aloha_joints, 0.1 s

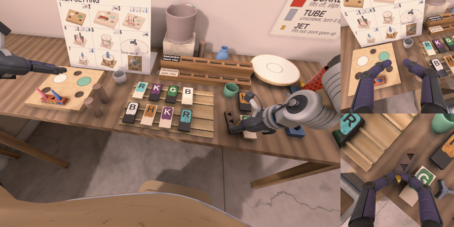R joints 113 34 -125 127 -45 -17 -134, 384 -167 33, 31 27 -91, 64 -77 -1, 10, tips 0 -13 146, 0 14 147. L joints 141 100 -110 136 -72 -7 -154, 393 433 191, 73 -13 -67, -17 -98 0, 25, tips 0 21 146, 0 -21 146. Torso joints 442. Base. Camera 96 15 479, 55 10 -83, 18 -98 0
[2.459, 1.751, -1.920, 2.367, -1.265, -0.130, -2.684, 0.20, 0.000, 0.021, 0.146, 0.000, -0.021, 0.146, 1.973, 0.596, -2.179, 2.221, -0.784, -0.297, -2.345, 0.08, 0.000, -0.013, 0.146, 0.000, 0.014, 0.147, 0.442, 0.000, 0.000, 0.000]

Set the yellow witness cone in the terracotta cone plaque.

[2.459, 1.752, -1.920, 2.367, -1.266, -0.130, -2.684, 0.20, 0.000, 0.021, 0.146, 0.000, -0.021, 0.146, 2.004, 0.602, -2.166, 2.233, -0.802, -0.269, -2.327, 0.00, 0.000, -0.011, 0.146, 0.000, 0.011, 0.145, 0.442, 0.000, 0.000, 0.000]
